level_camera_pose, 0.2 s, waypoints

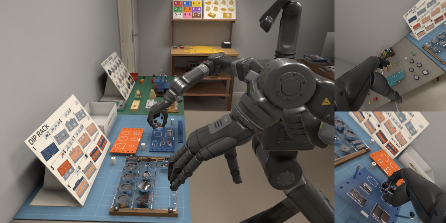R -44 605 1155, 0 100 0, -99 0 -17, 31, tips 15 23 124, 24 69 126, 6 69 125, -10 43 56, -22 42 51. L 74 317 394, 0 100 0, 100 0 -3, 96, tips 15 12 123, 21 -106 124, 4 -106 125, -13 -107 122, -28 -104 102. Base. Camera 687, 0 42 91, 100 0 0
R489651539500600500401500483031t500500500i500500500m500500500r500500500l500500500 L519579349500600500600500497096t500500500i500500500m500500500r500500500l500500500 B500500500

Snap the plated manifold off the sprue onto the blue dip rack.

R488657548500600500400500499016t501511498i499495499m500494498r499500501
